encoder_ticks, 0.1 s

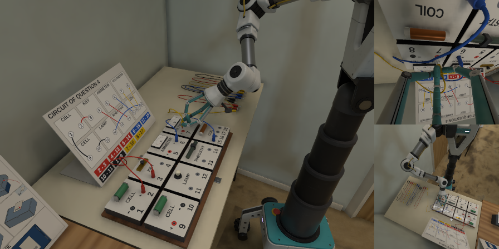R joints 67 38 -124 114 -3 -68 65, 556 -91 92, 71 5 -70, 40 79 46, 16, tips 0 2 197, 16 12 198, 18 -10 178. Torso joints 518. Base. Camera 444 753 711, 9 -79 -60, -99 -12 0
2807,2485,632,3341,2015,1269,2783,16,0,2,197,16,12,198,18,-10,178,518,0,0,2048

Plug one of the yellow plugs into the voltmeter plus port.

2805,2486,632,3339,2010,1273,2784,1,0,10,194,0,2,192,18,-10,178,518,0,0,2048
